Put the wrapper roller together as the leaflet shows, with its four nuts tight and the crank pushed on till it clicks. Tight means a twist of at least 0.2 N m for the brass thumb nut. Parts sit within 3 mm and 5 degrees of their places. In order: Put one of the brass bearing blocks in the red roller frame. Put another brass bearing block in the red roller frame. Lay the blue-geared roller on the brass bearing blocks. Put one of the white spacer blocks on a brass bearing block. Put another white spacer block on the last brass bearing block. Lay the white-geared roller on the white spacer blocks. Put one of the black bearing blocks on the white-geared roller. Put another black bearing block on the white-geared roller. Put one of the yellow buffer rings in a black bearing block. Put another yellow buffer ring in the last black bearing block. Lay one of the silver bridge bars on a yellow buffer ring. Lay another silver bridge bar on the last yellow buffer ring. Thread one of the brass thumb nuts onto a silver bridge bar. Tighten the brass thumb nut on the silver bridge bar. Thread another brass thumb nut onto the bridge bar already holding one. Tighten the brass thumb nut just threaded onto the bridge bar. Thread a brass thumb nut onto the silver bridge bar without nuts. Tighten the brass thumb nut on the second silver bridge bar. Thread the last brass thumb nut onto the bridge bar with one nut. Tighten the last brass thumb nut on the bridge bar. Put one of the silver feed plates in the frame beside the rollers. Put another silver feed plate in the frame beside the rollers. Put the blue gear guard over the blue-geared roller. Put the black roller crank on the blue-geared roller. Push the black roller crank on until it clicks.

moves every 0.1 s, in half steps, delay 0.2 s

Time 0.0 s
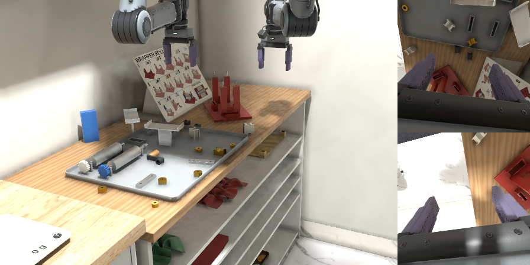C520 R564603685500600500412500547094e567546594 L477594675500600500412500547094e448546589

hold
B500500501
B499500505
B498499510
B497498516
B497498521
B496498526
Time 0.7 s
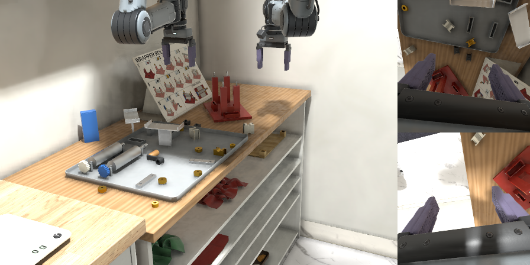C520 R561603685500600500411500545094e567546595 L474594673500600500411500545094e448546587

B495497530
B494497535
B494496540
B493496544
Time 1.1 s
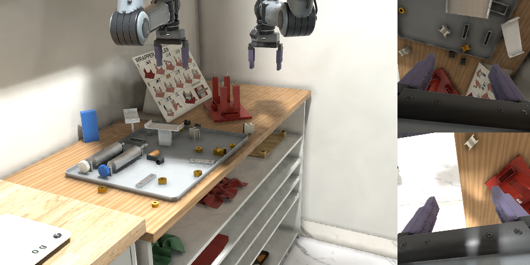C520 R552603687500600500407500536094e566546598 L466594667500600500407500536094e448546579

B492495548
B491495552
B491495556
B491494560
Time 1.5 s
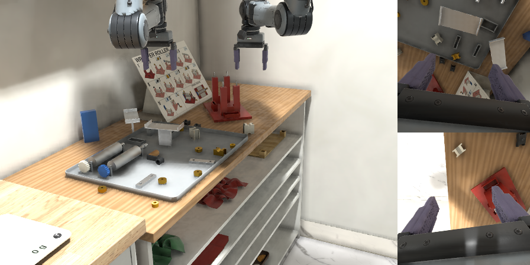C520 R536603688500600500402500522094e563546602 L455594656500600500402500522094e450546566

B490494564
B489493567
B489493570
B489493573
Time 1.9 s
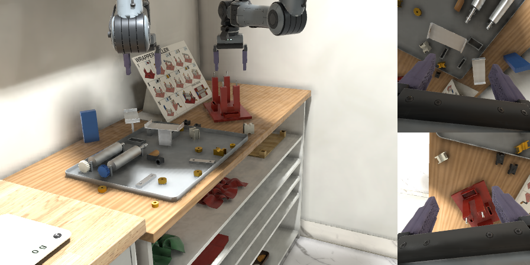C520 R518603687500600500400500505094e559546607 L443594641500600500400500505094e455546549

B488493575
B487492577
B487492579
B488492581
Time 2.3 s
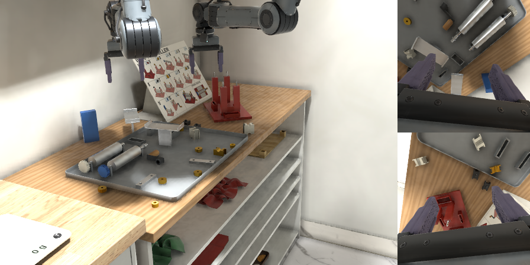C520 R495603680500600500402500483094e553546612 L432594619500600500402500483094e465546531

B488492582
B487492583
B486492584
B486491584
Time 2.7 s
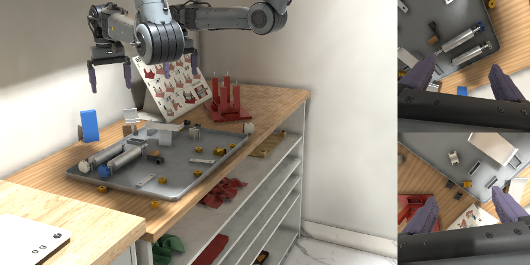C520 R469603664500600500410500455094e545546615 L426594588500600500410500455094e480546515

B487491584
B487491584
B487492584
B487492583
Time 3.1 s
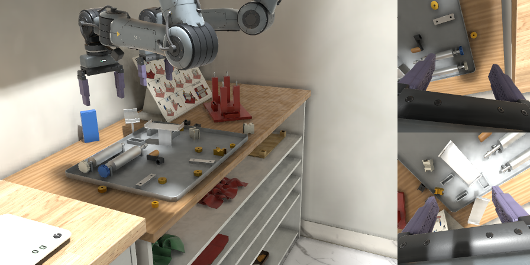C520 R452603647500600500423500436094e536546616 L428594563500600500423500436094e500546503

B487492582
B487492580
B488492578
B488492576
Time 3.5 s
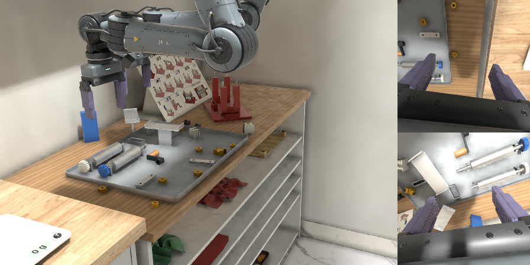C520 R439603623500600500442500419094e528546615 L437594535500600500442500419094e521546496

B488493574
B489493572
B489493569
B490494565
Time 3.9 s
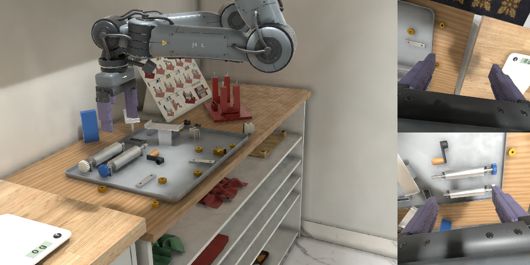C520 R432603599500600500462500407094e520546612 L451594514500600500462500407094e542546495

B490494562
B491494558
B491495554
B492496550
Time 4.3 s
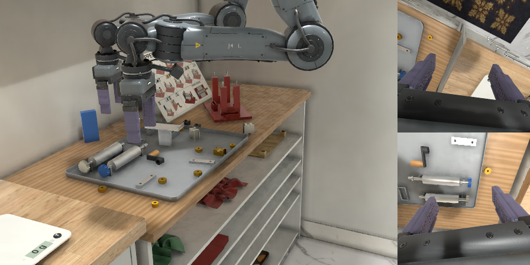C520 R431603578500600500482500402094e515546608 L466594498500600500482500402094e558546498

B492496546
B493496542
B494496538
B495497533
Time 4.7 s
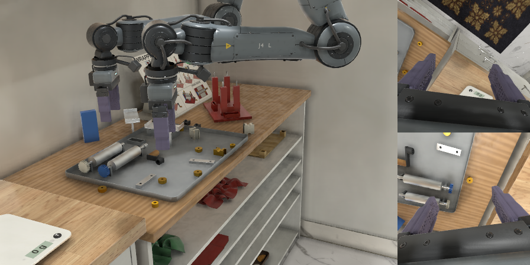C520 R433603560500600500498500400094e512546605 L481594487500600500498500400094e571546501

B496497528
B496498523
B497498518
B498499513
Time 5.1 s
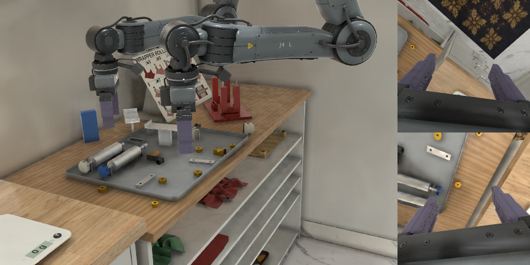C520 R435603552500600500507500400094e510546603 L489594483500600500507500400094e578546505

B499499508
hold
hold
hold
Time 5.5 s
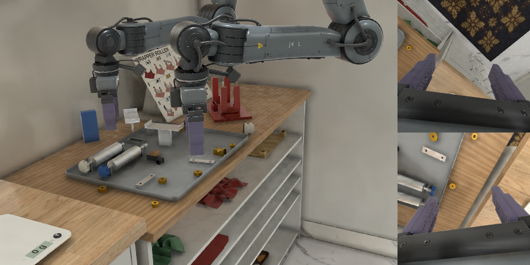C520 R436603548500600500510500401094e509546602 L493594482500600500510500401094e580546506

hold
hold
L499500496
L497496483497496504500
L492492458493490507500
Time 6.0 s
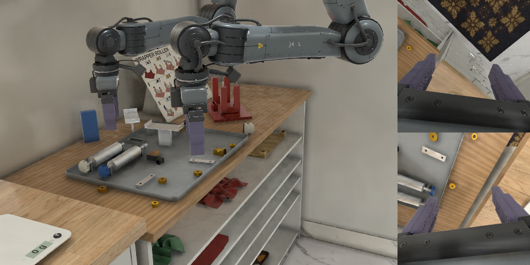C520 R436603549500600500510500401094e509546602 L493594481500600500510500401094e580546506

L491486425488486510500
L491474394481480514500
L494462370476476519500e493504486
L503450347471472521500e490504490
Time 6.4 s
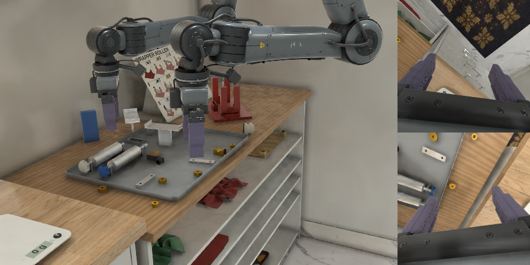C520 R436603549500600500510500401094e509546602 L491590466493599490521492403094e579546503

L516438334467468522500e491504482
L530422322463468523500
L546408324458466524500
L561396333458466524500
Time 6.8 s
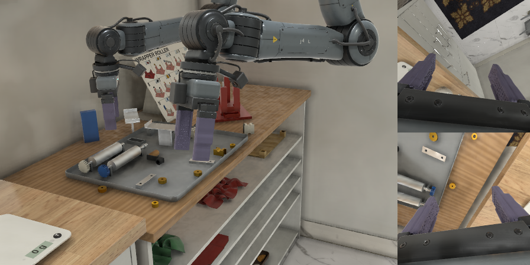C520 R436603549500600500510500401094e509546602 L493579435483593468542478412094e575548501

L577390344459468520500
L585392366460470516500
L588394388460472514500e520494471
L586404411465474511500e521492476
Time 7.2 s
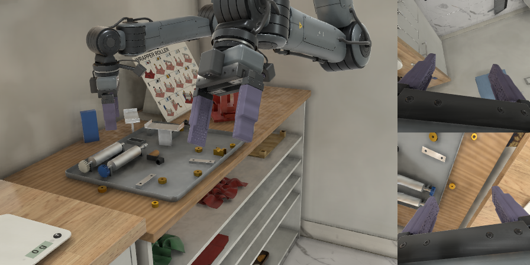C520 R436603549500600500510500401094e509546602 L507557399480576438566463435094e572549498

L577420434472480508500e514494482
L561438453478484506500e513496488
L541460472485490503500e512496490
L519480488493496503500e509496496
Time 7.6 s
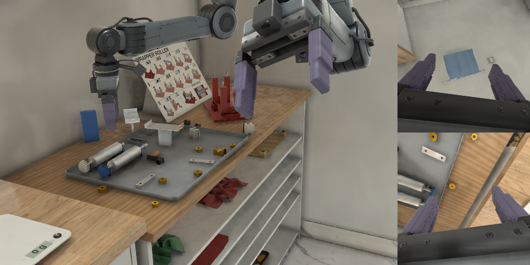C520 R436603549500600500510500401094e509546602 L525537382488558419579457457094e572548495

Le509498498
Le506498499
Le502500500
Le500500500
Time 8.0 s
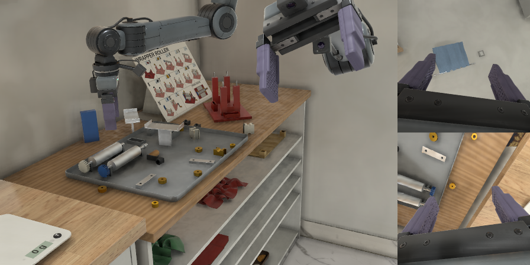C520 R436603549500600500510500401094e509546602 L528533379489554416581456461094e574548494

Le500500500
Le500500500
hold
R495498505502496502500
R487496512502490509500
R480494518503484513500
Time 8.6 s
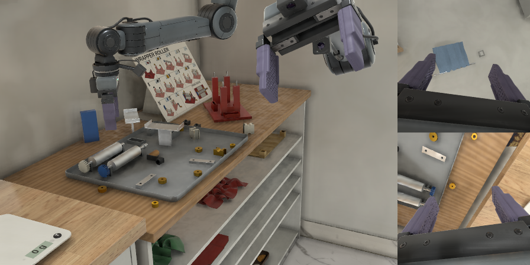C520 R436603549500600501511501401094e509546602 L528534379489554416581456461094e574548494

R475490523505478515500
R470486528506472520500
R469482532507464524500
R472480535511456527500
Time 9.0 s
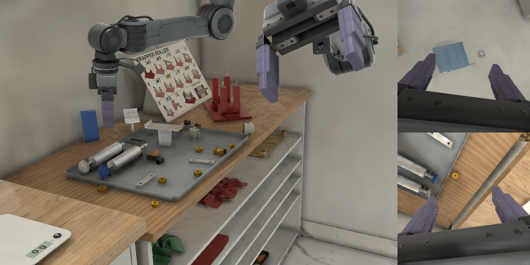C520 R429601555484599503530508405094e507547610 L528534379489554416581456461094e574548494

R477480534513450527500
R485480534515444526500
R499482535518438522500
R514486533520434521500e487482591
